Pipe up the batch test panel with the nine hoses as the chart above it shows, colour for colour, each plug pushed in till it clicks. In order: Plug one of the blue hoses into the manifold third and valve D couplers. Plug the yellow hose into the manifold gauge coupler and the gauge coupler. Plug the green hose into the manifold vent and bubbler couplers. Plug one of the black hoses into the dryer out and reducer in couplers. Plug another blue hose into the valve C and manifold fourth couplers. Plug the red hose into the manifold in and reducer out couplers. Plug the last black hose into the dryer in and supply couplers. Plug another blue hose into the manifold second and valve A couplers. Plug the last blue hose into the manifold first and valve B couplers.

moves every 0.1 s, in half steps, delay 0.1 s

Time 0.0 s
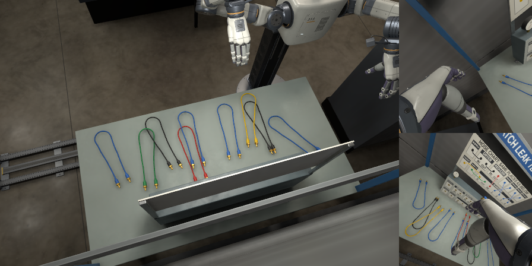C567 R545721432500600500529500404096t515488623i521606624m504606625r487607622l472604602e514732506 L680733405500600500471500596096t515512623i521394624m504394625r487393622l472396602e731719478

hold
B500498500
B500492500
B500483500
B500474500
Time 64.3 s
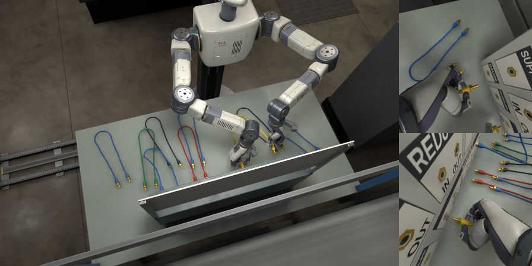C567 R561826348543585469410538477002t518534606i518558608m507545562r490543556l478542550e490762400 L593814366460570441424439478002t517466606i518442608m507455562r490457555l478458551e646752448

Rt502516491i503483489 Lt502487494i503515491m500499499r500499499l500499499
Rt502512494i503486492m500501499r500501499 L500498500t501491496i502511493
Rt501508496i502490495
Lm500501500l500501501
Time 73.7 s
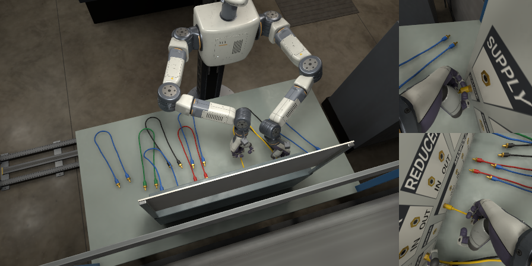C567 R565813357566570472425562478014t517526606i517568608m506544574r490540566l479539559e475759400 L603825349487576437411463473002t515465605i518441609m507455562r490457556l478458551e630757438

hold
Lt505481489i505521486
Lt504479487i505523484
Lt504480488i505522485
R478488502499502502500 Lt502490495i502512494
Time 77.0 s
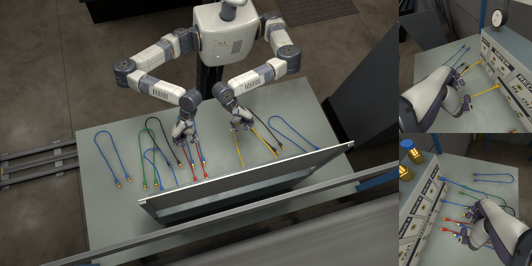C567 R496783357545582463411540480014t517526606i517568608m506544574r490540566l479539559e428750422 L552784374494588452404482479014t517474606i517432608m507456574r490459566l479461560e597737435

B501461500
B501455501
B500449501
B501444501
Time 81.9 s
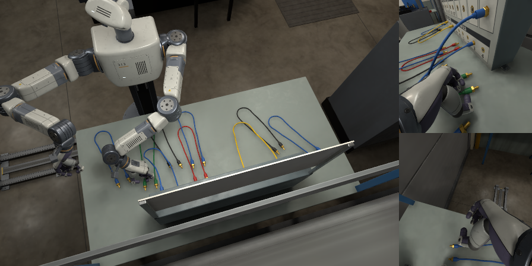C567 R383783323545581464411541480014t517526606i517568608m506544574r490540566l479539559e316750388 L443832327509589455402500482014t517474606i517432608m507456574r490459566l479461560e475778396

L502520499e502526506
Le501508502
hold
Lm499500501
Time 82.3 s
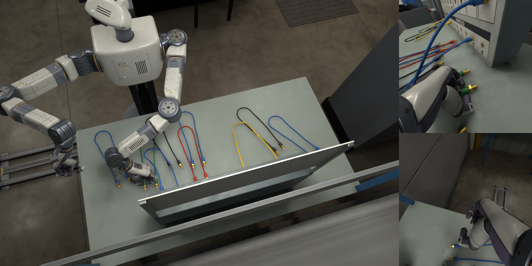C567 R383783323545581464411541480014t517526606i517568608m506544574r490540566l479539559e316750388 L445838326508589455402500482014t518474606i517433607m507456573r490459566l479461560e475783397

Lt500496500i501504500
Lt500495500
Li501505500
Lt499500500i500505500
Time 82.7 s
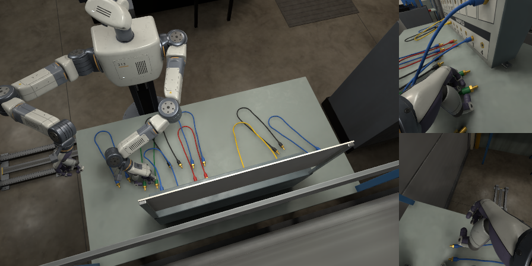C567 R383784323545581464411541480014t517526606i517568608m506544574r490540566l479539559e316750388 L445838326508589455402500482012t518472606i518434608m506456574r490459566l479461560e475783397

Lt499503500i500505500
Li500505500
Li500505500
L498502501i500505500
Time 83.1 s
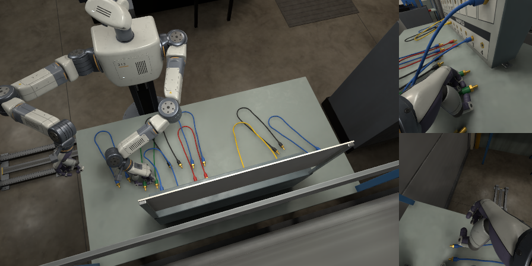C567 R384784323545581464411541480014t517526606i517568608m506544574r490540566l479539559e316750388 L445838326508589455402500482008t518472606i518440608m506456574r490459566l479461560e475783397

Li501505501
Li500501500
Lt500492498i501506496m500500499r500500499l500500499
Lt501483494i502513491m501500497r500500497l500500497
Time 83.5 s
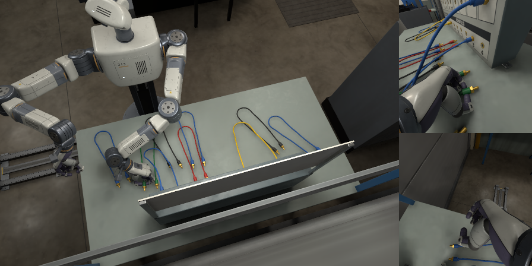C567 R384783323545581464411541480014t517526606i517568608m506544574r490540566l479539559e316750388 L445838326509589455402500482007t518473606i519444608m506457574r490459566l479461560e475783397

Lt502477489i504518486
Lt502480490m500500497r500500497
Lt503479488i504522485m500500497r500500497l501499498
Lm500500497l501499498
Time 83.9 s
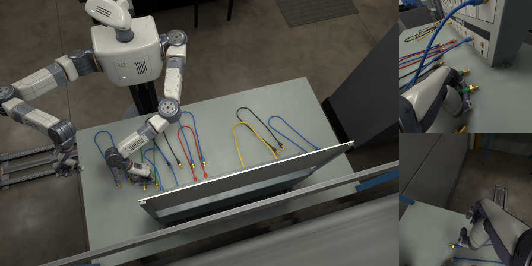C567 R383784323545581464411541480014t517526606i517568608m506544574r490540566l479539559e316750388 L445838326508589455402500482002t518468606i519444607m507456571r490460563l479460557e475783397

Lt502480488m500500497r500500497l501499498
L500498500m500500497r500500497l500500498
L501462502
L503418503t502482489i505521485m500500497r500499497l500500498
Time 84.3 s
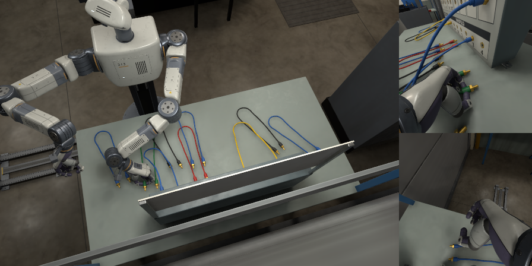C567 R383784323545581464411541480014t517526606i517568608m506544574r490540566l479539559e316750388 L445838326509589455402500482002t518467606i518443608m506456567r490459560l479459554e475783397

L508396512493500504500t501486492i504518488m500500497l500499498
L512396528485500506500t500491494i503515491r500499497
Re500498500 L517400537481500507500t500492495m500499498l500499498e568440503
L520404542479500508500t501489493i504517489r499499499e567428508
